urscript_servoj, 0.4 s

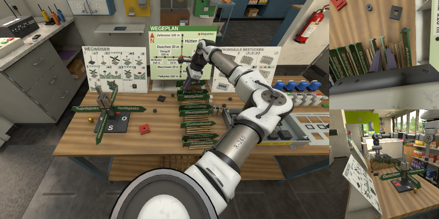R joints 56 97 -92 74 -67 85 -75, 821 -131 987, -1 28 -96, 100 5 0, 15. Torso joints 675. Base. Camera 247 -1 1463, 65 -1 -76, -2 -100 0
servoj([0.9695, 1.6918, -1.6059, 1.2952, -1.1713, 1.4913, -1.3039])
rq_move(221)
set_torso([0.675])
set_base([0.000, 0.000, 0.0000])

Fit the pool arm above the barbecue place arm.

servoj([0.9671, 1.6792, -1.6098, 1.2872, -1.1695, 1.4903, -1.3097])
